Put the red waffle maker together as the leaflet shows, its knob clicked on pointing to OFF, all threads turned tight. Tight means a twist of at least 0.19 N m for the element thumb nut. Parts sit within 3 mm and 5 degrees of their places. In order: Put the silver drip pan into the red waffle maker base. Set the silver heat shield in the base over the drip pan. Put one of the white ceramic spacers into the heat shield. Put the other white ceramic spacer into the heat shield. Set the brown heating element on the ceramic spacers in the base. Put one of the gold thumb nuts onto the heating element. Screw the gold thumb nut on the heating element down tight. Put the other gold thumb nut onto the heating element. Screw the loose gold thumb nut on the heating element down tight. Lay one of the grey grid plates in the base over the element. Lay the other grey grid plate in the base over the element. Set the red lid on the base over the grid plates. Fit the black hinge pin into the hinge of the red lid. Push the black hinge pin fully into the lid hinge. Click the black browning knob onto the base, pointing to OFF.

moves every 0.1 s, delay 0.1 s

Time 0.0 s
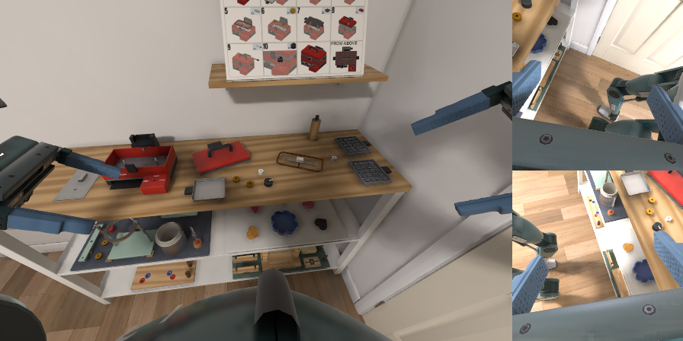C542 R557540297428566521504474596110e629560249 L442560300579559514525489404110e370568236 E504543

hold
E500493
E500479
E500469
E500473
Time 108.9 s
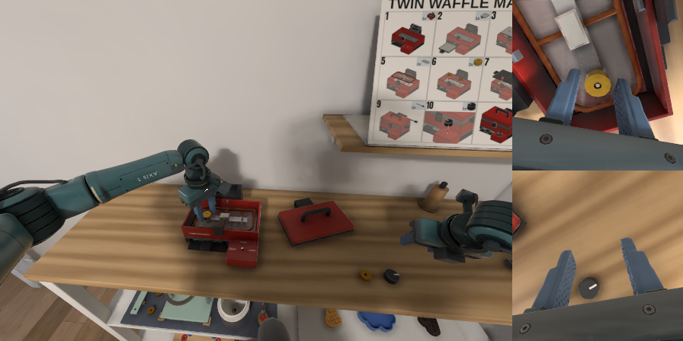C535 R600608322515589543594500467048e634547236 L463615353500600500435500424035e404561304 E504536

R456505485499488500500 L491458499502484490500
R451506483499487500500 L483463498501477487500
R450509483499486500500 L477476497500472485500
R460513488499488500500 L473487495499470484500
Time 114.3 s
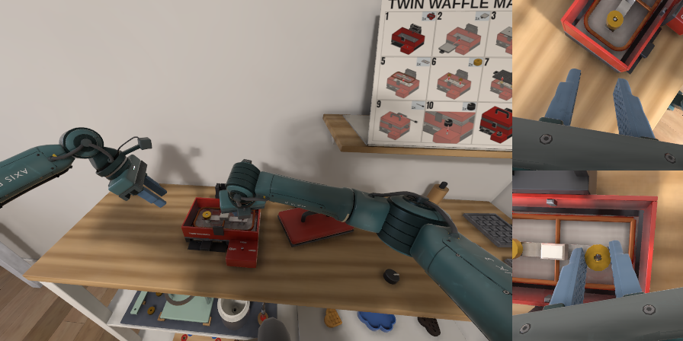C535 R490611352493590543599500516025e564566303 L437595348546588514530500405035e375555275 E504536

R500506501
R500506500
R500505500
R500505500
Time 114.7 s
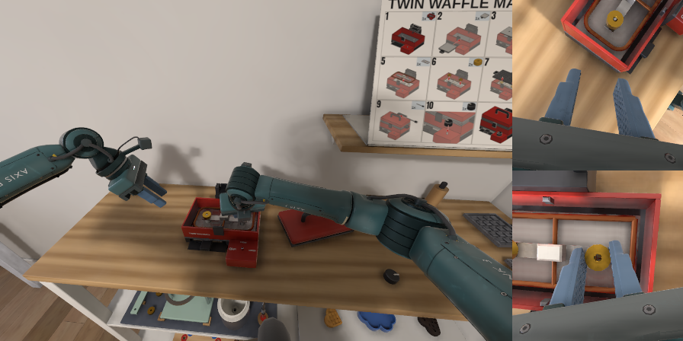C535 R490613353493590543599500516025e564567303 L437595348546588514530500405035e375555275 E504536

R500506500
R500506500
R500506500
hold
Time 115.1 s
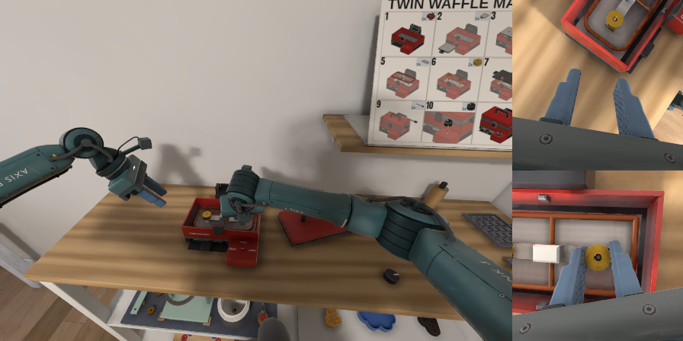C535 R490615353493590543599500516025e564568303 L437595349546588515530500405035e375555275 E504536

R500500500
hold
hold
hold
hold
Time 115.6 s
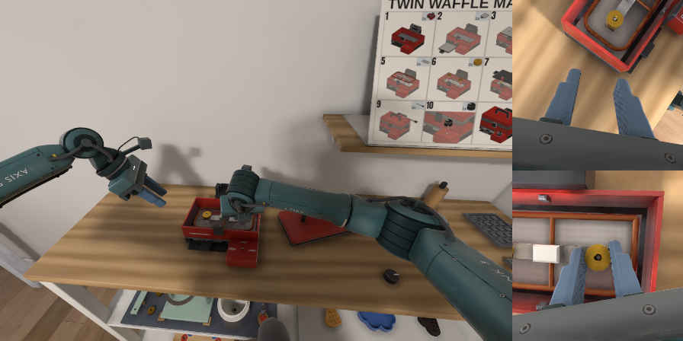C535 R490615353493590543599500515025e564568303 L437595348546588514530500405035e375555275 E504536

hold
R500500500500499500511
hold
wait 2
R500500500499500499500
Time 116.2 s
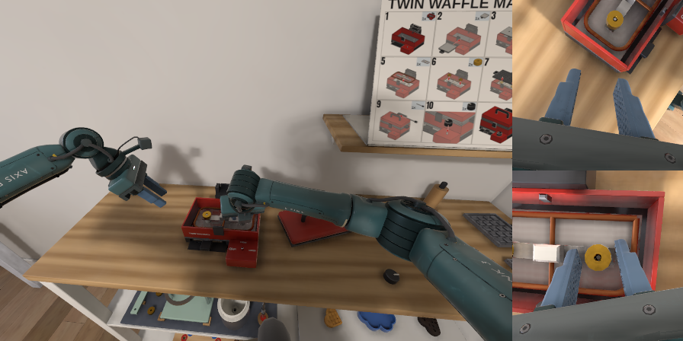C535 R490615353492590543599500516036e564568303 L437595348546588515530500405035e375555275 E504536

R501501499492500498500
R501502499484500497500
R501502500481500496500
R500501500481497495500
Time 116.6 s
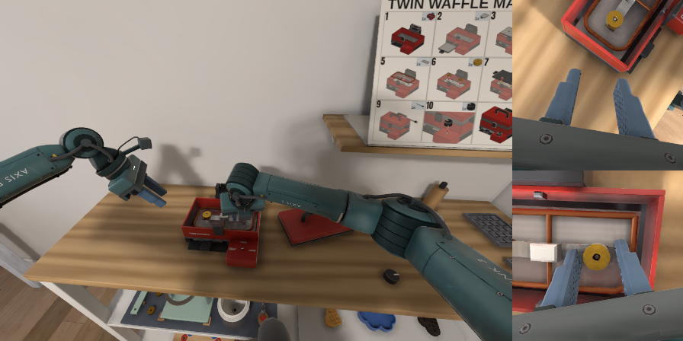C535 R490616352495595531599500516036e561567304 L437595348546588515530500405035e375555275 E504536

R500501499482481494500
R501501498483463493500
R501500499490454495500
R500500500497452498500
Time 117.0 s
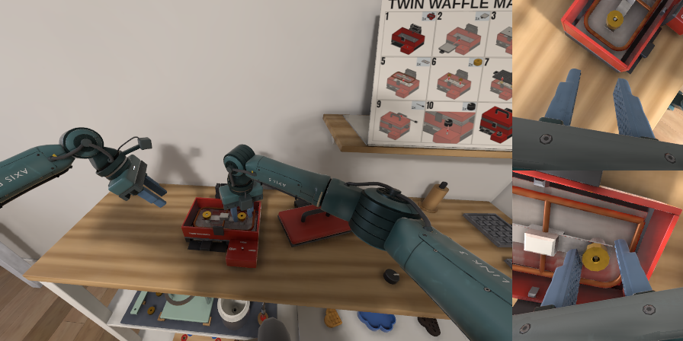C535 R490616352499600503590499544036e550562305 L437595348546588515530500405035e375555275 E504536

R501500501500452499500
R501500500500452500500
R500500500500452500500
R500500500500452500500
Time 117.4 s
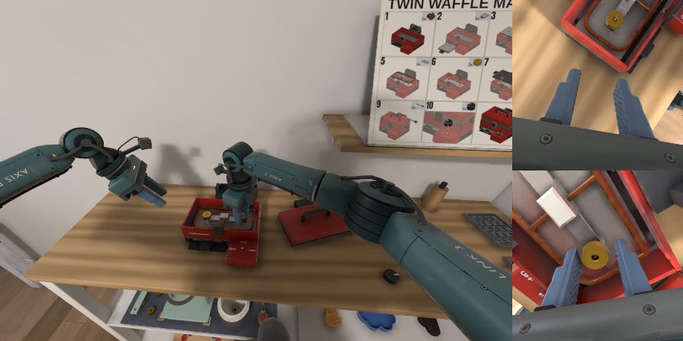C535 R490616351500600500538500592036e549559305 L437595348546588515530500405035e375555275 E504536

R500500500500452500500
R500500500500452500500
R500500500500452500500
R500500500500452500500e500501500
